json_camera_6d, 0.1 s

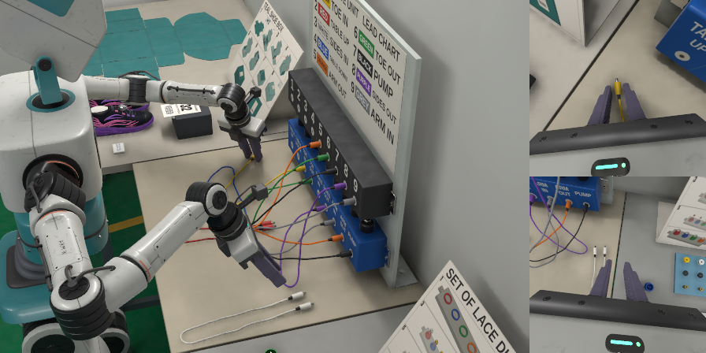R 23 200 1475, 50 62 61, 26 56 -78, 26. L -33 -62 2107, 21 56 80, 86 29 -43, 26. Base. Camera 2047, -2 -81 -58
{"right": {"position": [0.023, 0.200, 1.475], "rotation": [0.825, -0.553, -0.118, 0.264, 0.562, -0.784], "gripper": 0.026}, "left": {"position": [-0.033, -0.062, 2.107], "rotation": [0.471, -0.775, 0.422, 0.856, 0.286, -0.430], "gripper": 0.026}, "base": [0.000, 0.000, 0.000]}

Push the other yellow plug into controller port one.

{"right": {"position": [0.023, 0.200, 1.475], "rotation": [0.824, -0.553, -0.119, 0.263, 0.561, -0.785], "gripper": 0.026}, "left": {"position": [-0.033, -0.062, 2.107], "rotation": [0.470, -0.775, 0.422, 0.856, 0.284, -0.431], "gripper": 0.000}, "base": [0.000, 0.000, 0.000]}
